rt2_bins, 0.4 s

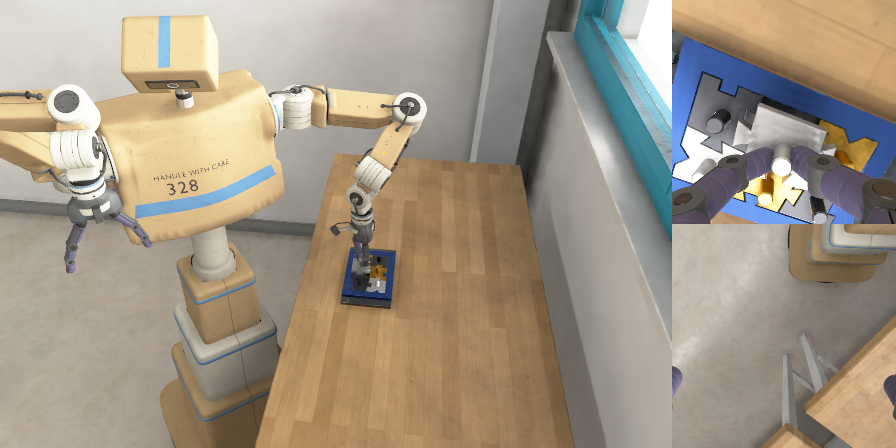R 304 -273 436, 0 0 -100, 0 100 0, 126, tips 0 -74 146, 0 74 147. L 222 365 68, -1 0 -100, -97 23 1, 6, tips 0 11 145, 0 -12 146. Base. Camera 1282 -319 1186, -68 39 -62, 50 86 -1

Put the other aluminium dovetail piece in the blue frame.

0 128 128 128 128 128 128 0 128 128 128 128 128 128 128 127 118 128 127 129 255 128 128 128 128 128 128 128 128 128
